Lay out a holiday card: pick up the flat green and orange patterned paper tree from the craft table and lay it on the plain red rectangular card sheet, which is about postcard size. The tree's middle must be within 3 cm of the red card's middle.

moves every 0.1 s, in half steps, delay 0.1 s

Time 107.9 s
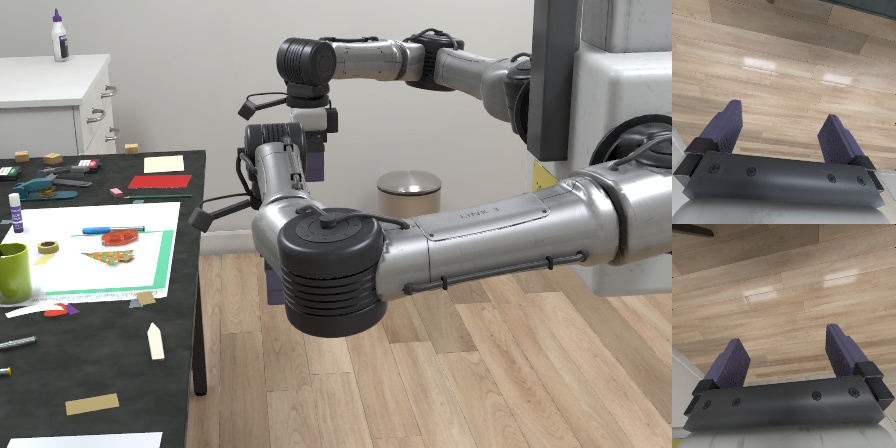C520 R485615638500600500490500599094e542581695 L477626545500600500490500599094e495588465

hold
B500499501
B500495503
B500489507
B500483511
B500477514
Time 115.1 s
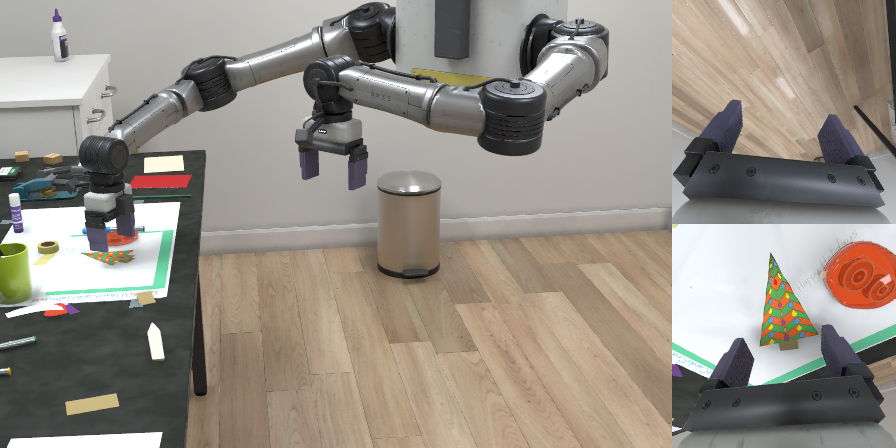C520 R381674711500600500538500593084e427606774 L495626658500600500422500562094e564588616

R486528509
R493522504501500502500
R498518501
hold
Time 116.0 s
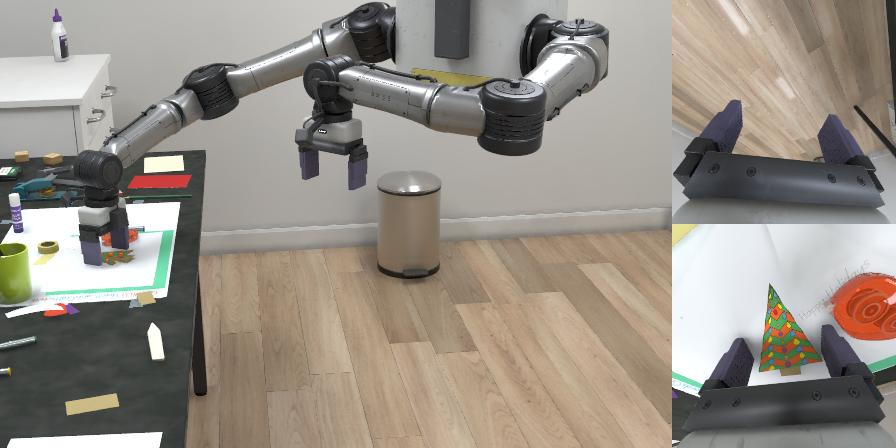C520 R378681713500600500538500592084e428609771 L495626658500600500422500562094e564588616

hold
hold
hold
hold
hold
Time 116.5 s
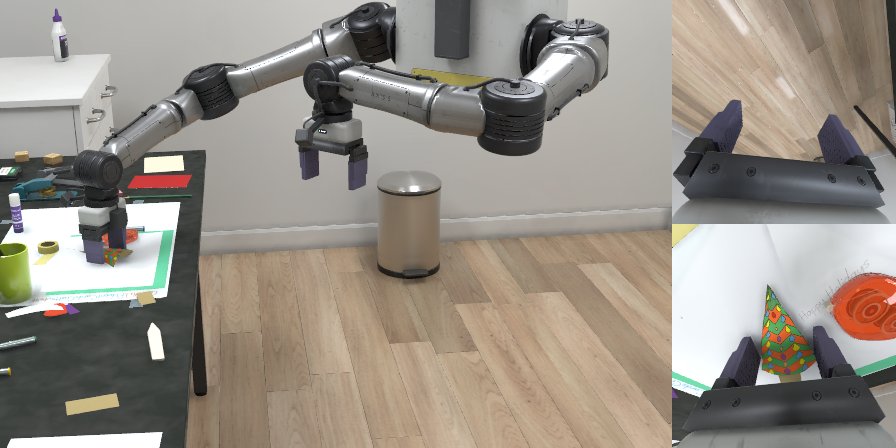C520 R378681713500600500538500592063e428609771 L495626658500600500422500562094e564588616

hold
R500492500
R500484500
R498472501
R500462500
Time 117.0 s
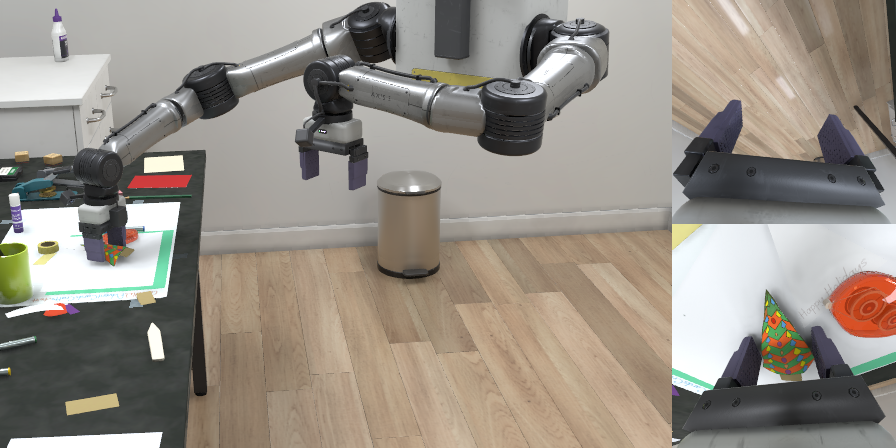C520 R378679713500600500538500592063e428608772 L495626658500600500422500562094e564588616

R500456500e492474512
R500456500
R498472501
hold
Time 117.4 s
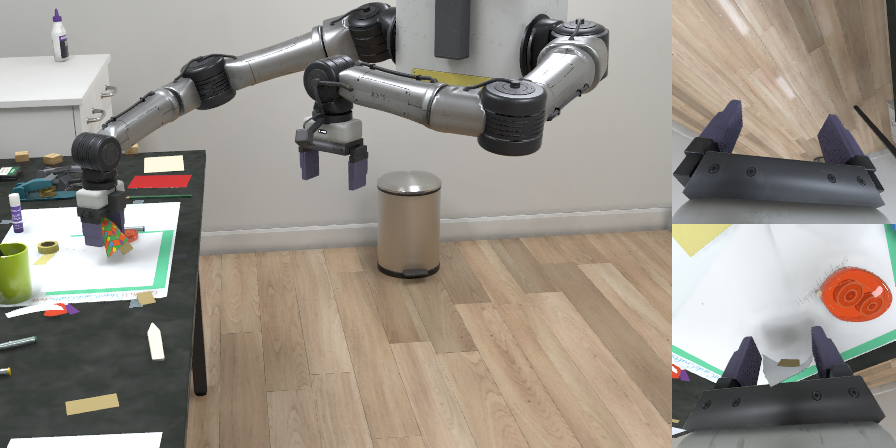C520 R378671713500600500538500592063e427604775 L495626658500600500422500562094e564588616

hold
R502500499
hold
R499492508
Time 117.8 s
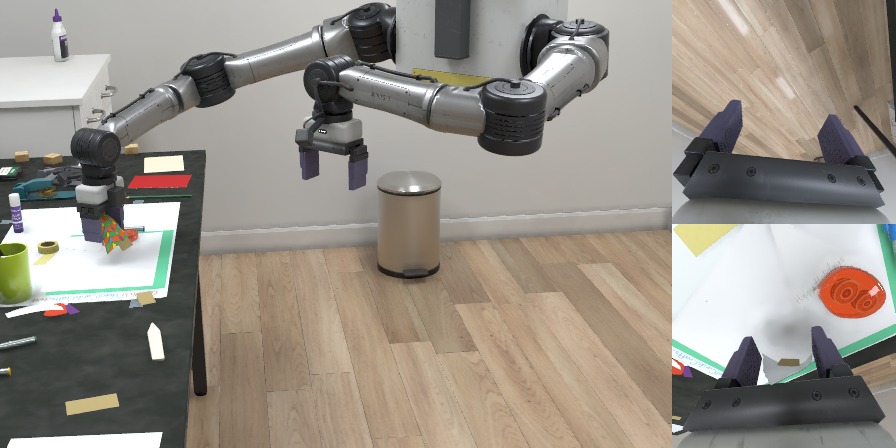C520 R378670713500600500538500592063e427603775 L495626658500600500422500562094e564588616

R500480526500498500500
R501468551500496500500
R503464578500494500500
R504468598500492500500
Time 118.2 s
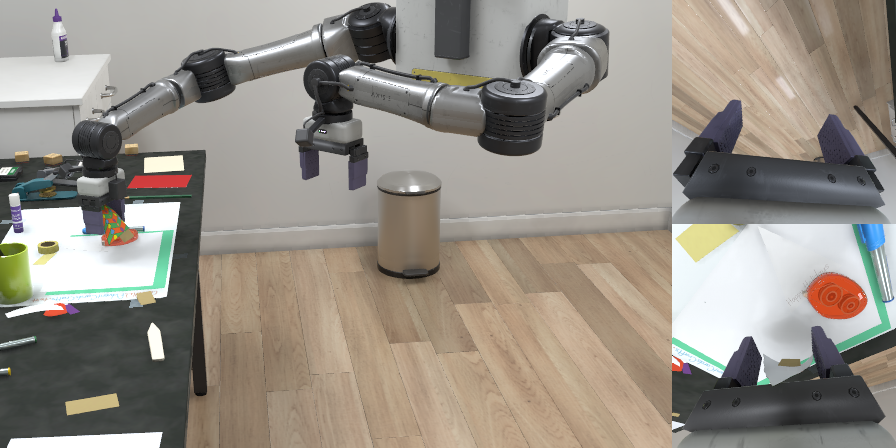C520 R378666718500600500537500593063e427601781 L495626658500600500422500562094e564588616

R505476610499490498500
R507486611499488498500
R505494613502488499500
R505498613502488499500
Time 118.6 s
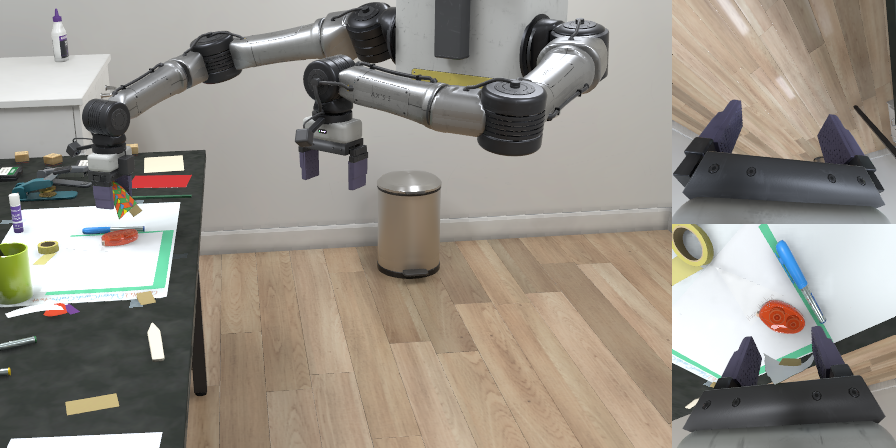C520 R378660740500600500530500595063e430594801 L495626658500600500422500562094e564588616

R506500614500488500500
R506500614500488500500
R506500614500490500500
R505500613500490500500
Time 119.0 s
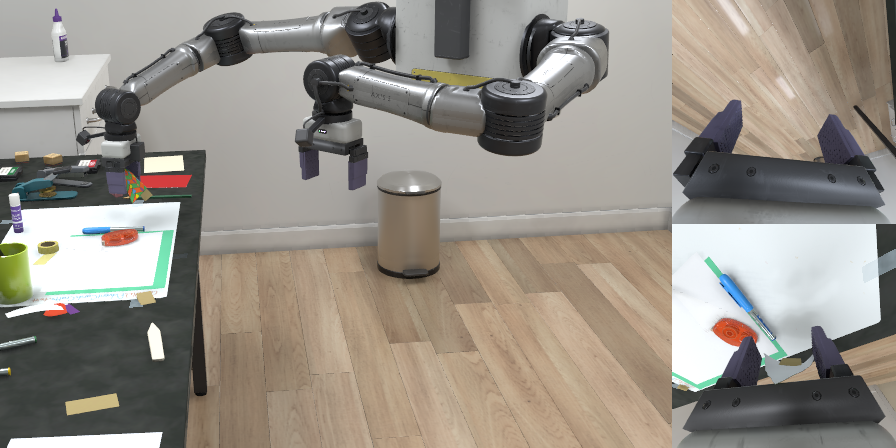C520 R379660764500600500522500598063e436587817 L495626658500600500422500562094e564588616

R506500614500488500500
R506500614500488500500
R505500616502488499500
R503500614502488499500
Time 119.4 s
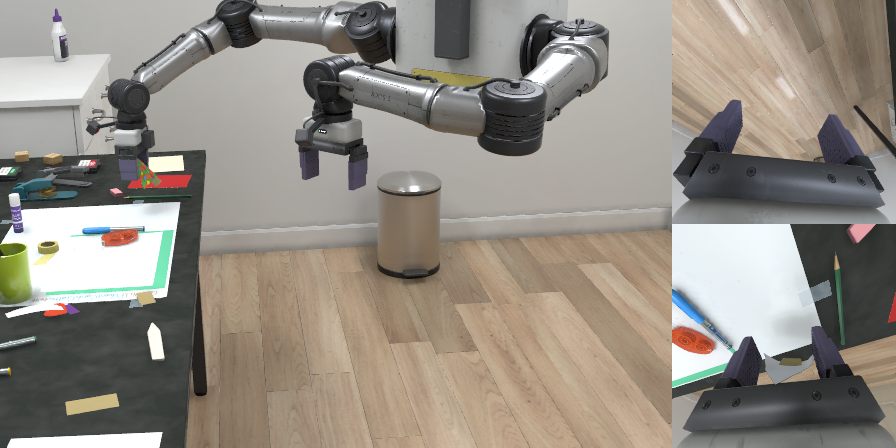C520 R380660788500600500513500599063e443578828 L495626658500600500422500562094e564588616

R505500613500488500500e527474530
R505504613500490500500e524484526
R506510614500490500500
R507518609500490500500
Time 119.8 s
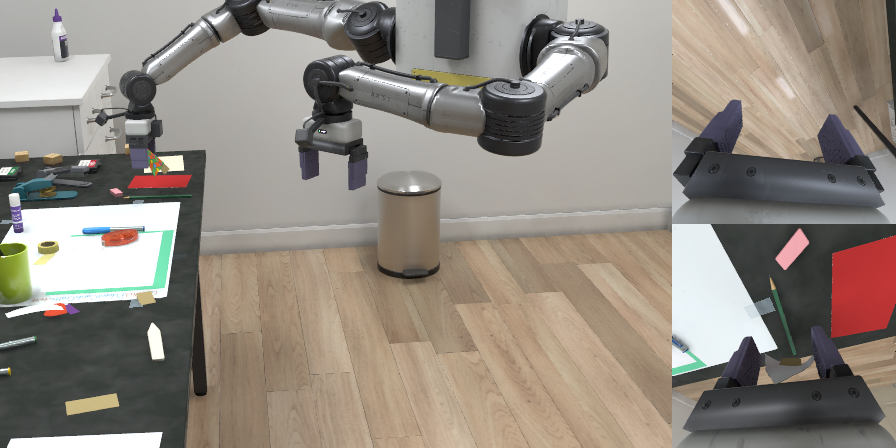C520 R381660813500600500505500600063e448573834 L495626658500600500422500562094e564588616

R506528601500492500500
R503536586
R502542568500498500500
R501542548
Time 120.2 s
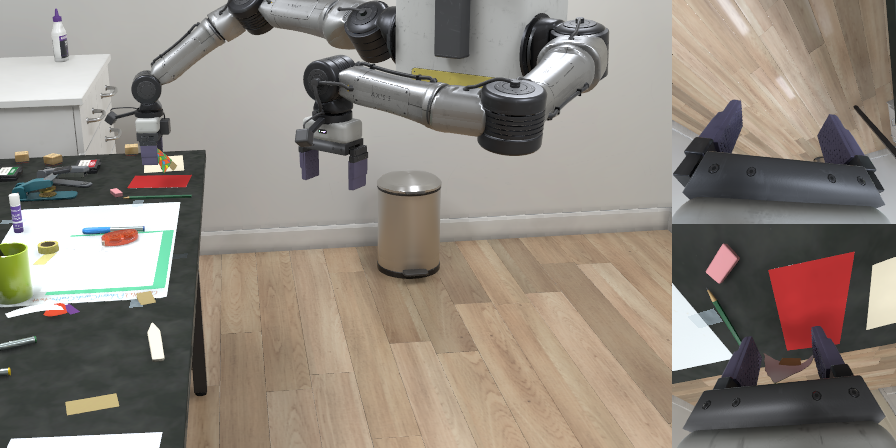C520 R382666834500600499500501600063e449573835 L495627658500600500422500562094e564588616

R500536534
R499526521
hold
hold
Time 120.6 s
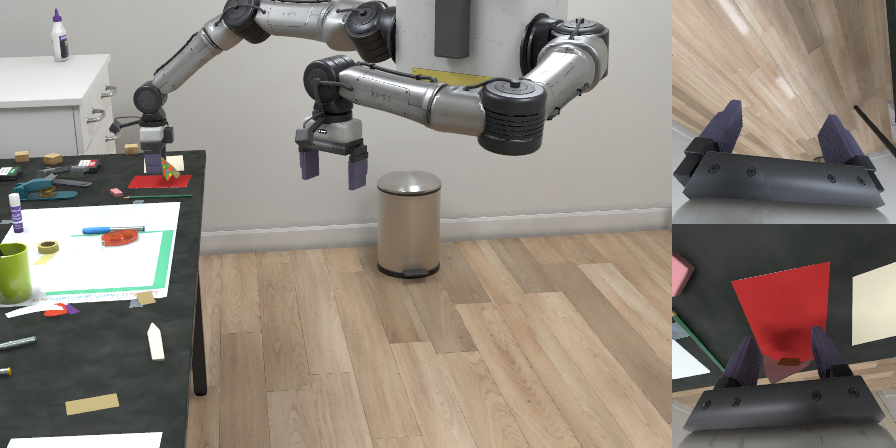C520 R382673842500600499499501600063e446578832 L495626658500600500422500562094e564588616

hold
hold
hold
R503514503503498500500
R504526505
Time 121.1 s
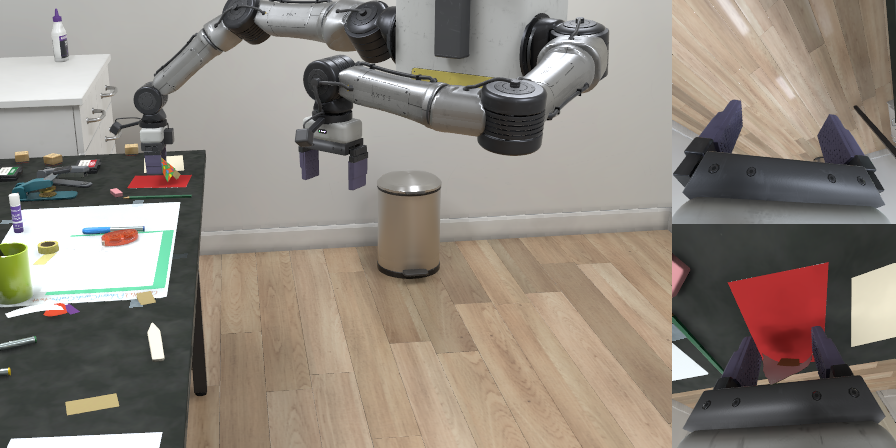C520 R382674842500600500499500600063e446578832 L495626658500600500422500562094e564588616

R500528503
R496524501
R492518499
R494514499500500500521
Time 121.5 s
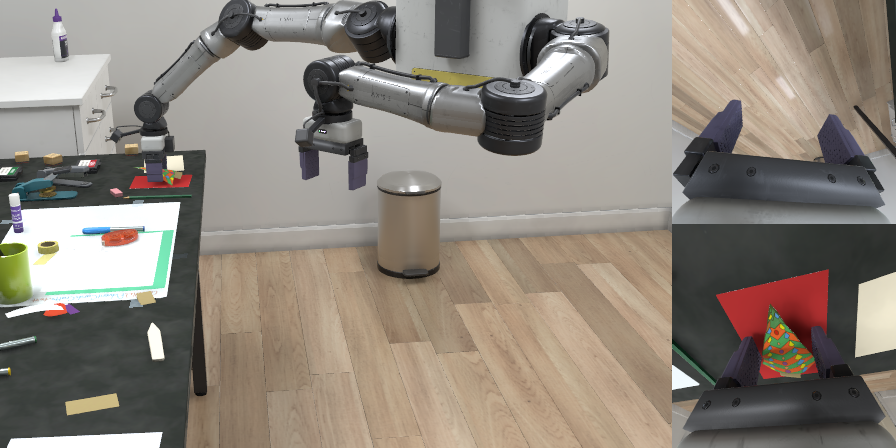C520 R381679843500600501498499600063e444582829 L495626658500600500422500562094e564588616

R496508501
hold
R500500500
hold
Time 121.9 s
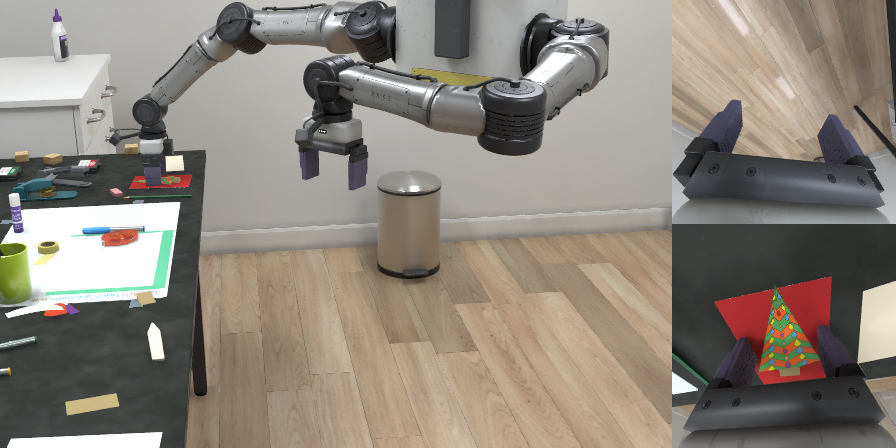C520 R381681843500600501498499600080e443584828 L495626658500600500422500562094e564588616

hold
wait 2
R500482500500500500510
R500460500
R503438500
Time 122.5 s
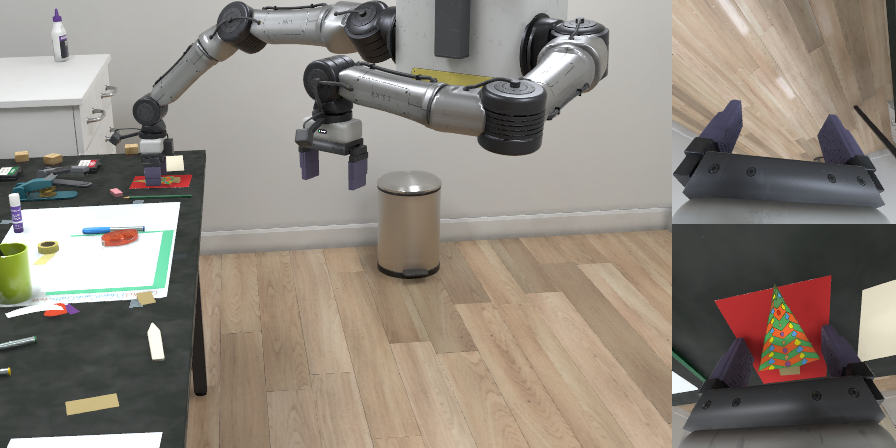C520 R381680843500600501498499600084e443583828 L495626658500600500422500562094e564588616

R508426501
R524422501
R543424501
R558434501497500500500
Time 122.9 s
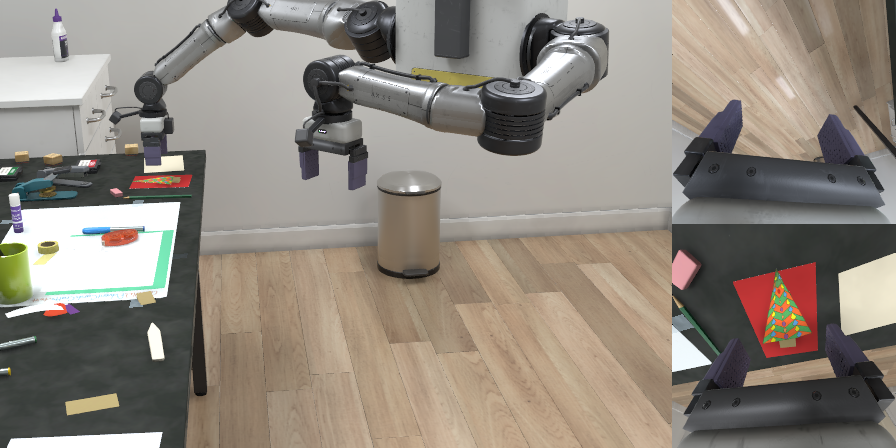C520 R383665843500600501498499600094e450572836 L494626658500600500422500562094e564588616

R564446499
R557460500
R544470500
R526484500
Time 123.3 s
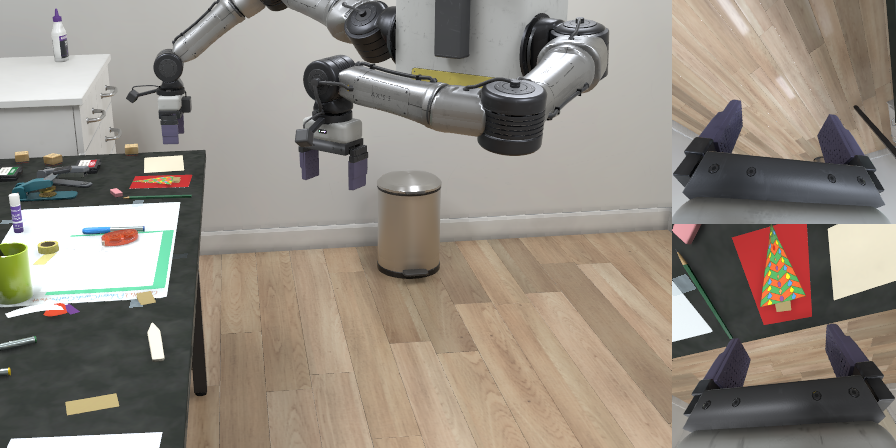C520 R395653843499600500498500600094e462559844 L495626658500600500422500562094e564588616

hold
hold
hold
hold
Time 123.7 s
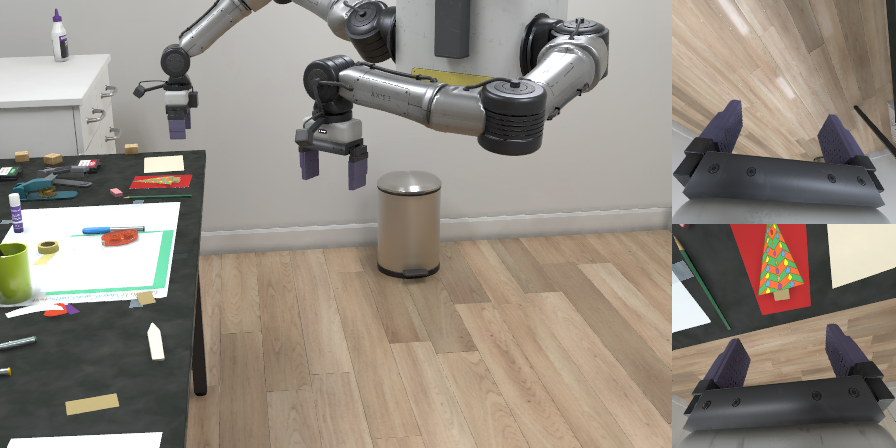C520 R398651843500600500498500600094e464556845 L495626658500600500422500562094e564588616

hold
hold
hold
hold
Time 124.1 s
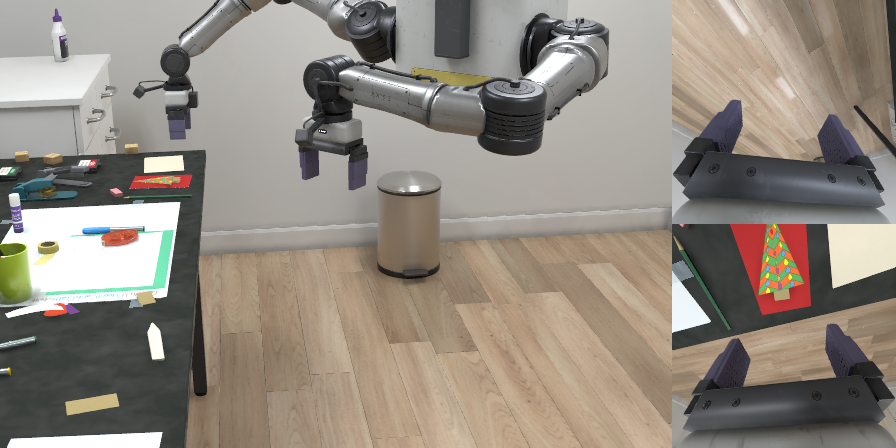C520 R398651843500600500498500600094e464556845 L495626658500600500422500562094e564588616

hold
hold
hold
hold
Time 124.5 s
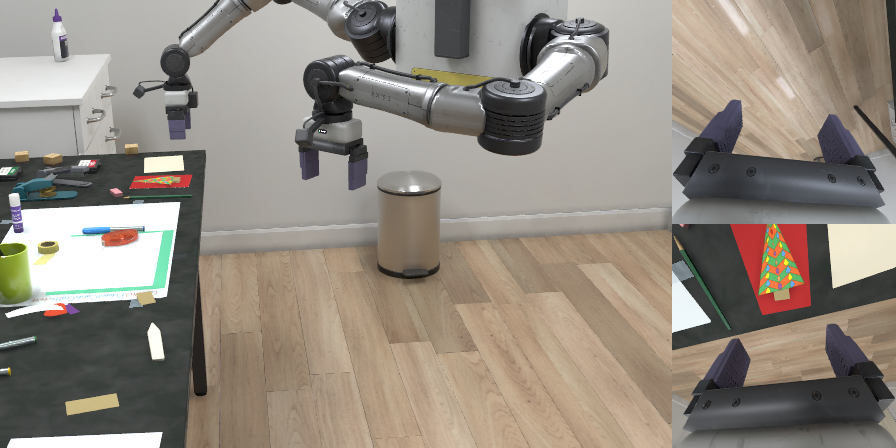C520 R398651843500600500498500600094e464556845 L495626658500600500422500562094e564588616

done
